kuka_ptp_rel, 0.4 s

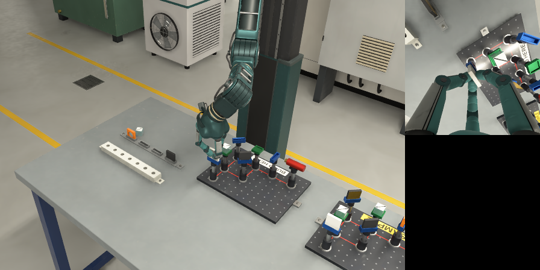R joints -31 35 63 -38 -101 -99, 507 185 976, -12 -2 -99, -50 86 4, 6, tips 0 -9 151, 13 8 153, -8 4 152. Torso joints 832. Base. Camera 1305 788 1768, -63 -51 -59, -64 77 2

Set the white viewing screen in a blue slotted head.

PTP_REL {A1 -0.03, A2 -0.12, A3 1.73, A4 -0.21, A5 -1.26, A6 -0.98}
GRIP(39.1)
SET_thumb({thumb_x 0.0, thumb_y -21.5, thumb_z 2.2})
SET_index({index_x 19.8, index_y 11.2, index_z 2.9})
SET_middle({middle_x -22.5, middle_y 13.8, middle_z 3.3})
